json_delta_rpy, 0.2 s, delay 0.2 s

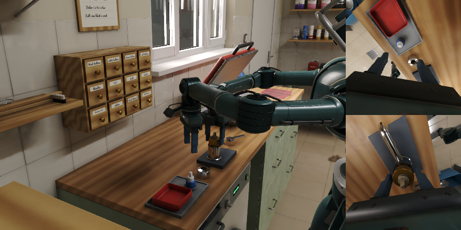R 512 6 106, 0 1 -100, -95 31 0, 58. L 531 241 175, 0 -1 -100, 62 -79 1, 74. Base. Camera 177 1167 608, 39 -87 -31, -91 -41 -2

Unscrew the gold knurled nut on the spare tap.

{"right": {"rotation": {"roll": -0.1, "pitch": 0.1, "yaw": -23.6}}}
